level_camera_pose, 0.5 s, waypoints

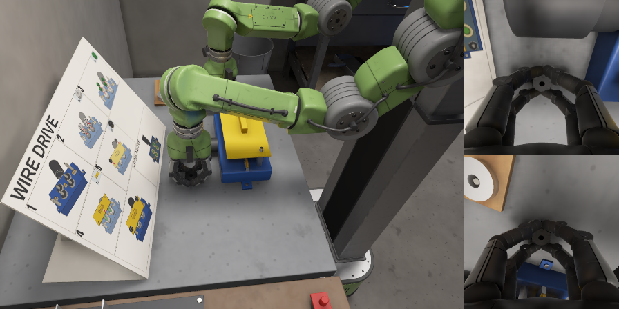R -4 617 768, 0 100 0, 85 0 53, 0, tips 19 -7 145, 18 8 146, -18 5 145, -18 -8 146. L -62 618 489, 0 100 0, 99 0 12, 0, tips 19 8 146, 18 -4 145, -18 -8 145, -18 6 145. Base. Camera 635, 4 74 67, 100 -6 0
R499654442500600500585500553000t500500500i500500500m500500500r500500500 L484654372500600500599500512000t500500500i500500500m500500500r500500500 B500500500

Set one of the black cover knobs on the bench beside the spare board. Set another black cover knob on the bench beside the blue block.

R499653442500600500584500554017t499487501i500510500m500514500r500488500 L484653372500600500599500512032t499516501i500481502m500485501r500518502
